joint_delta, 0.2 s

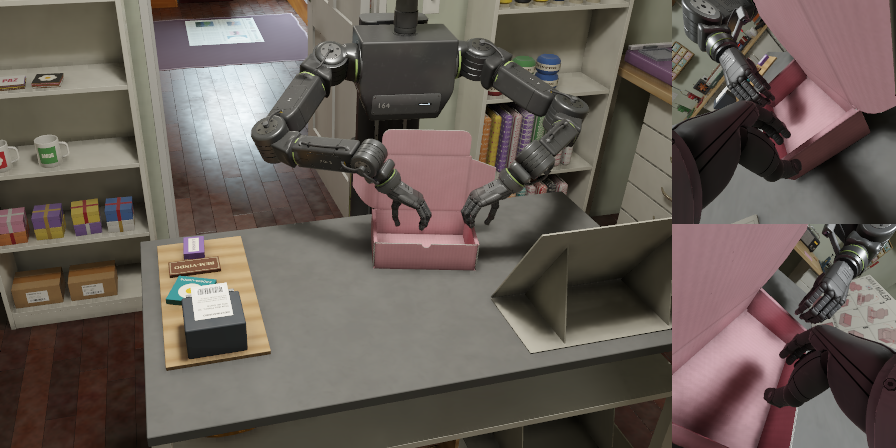R joints 61 38 -64 97 87 -64 -30, 514 -67 99, 1 3 -100, 19 98 4, 44, tips 13 12 104, 17 69 106, 3 68 106, -10 67 102, -23 69 91. L joints 72 38 -75 82 109 -69 -60, 534 99 105, -1 -6 -100, 10 99 -6, 30, tips 13 -18 104, 18 -61 105, 3 -60 105, -11 -61 102, -23 -63 92. Torso joints 752. Base. Camera 1923 -443 975, -85 12 -52, 13 99 1

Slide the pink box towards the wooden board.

R483578538521567488439486t501517497i500490499m500497499r500498500l500499500 L490496508490509513500501t500500500i500500500m500500500r500500500l500500500 B500500500
